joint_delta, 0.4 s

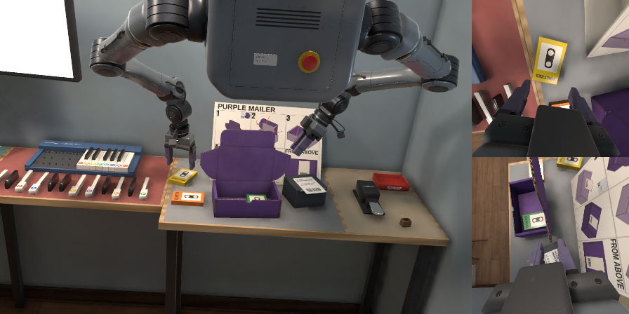R joints 46 58 -76 105 -52 -1 34, 391 -182 196, 0 53 -85, 100 1 0, 29. L joints 56 36 -93 79 -53 -23 100, 480 210 89, 12 -6 -99, -42 -91 0, 78. Torso joints 687. Base. Camera -1094 212 835, 90 -11 -41, -9 -99 8

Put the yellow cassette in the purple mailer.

R500500500501500500501500 L511449497401506541444503
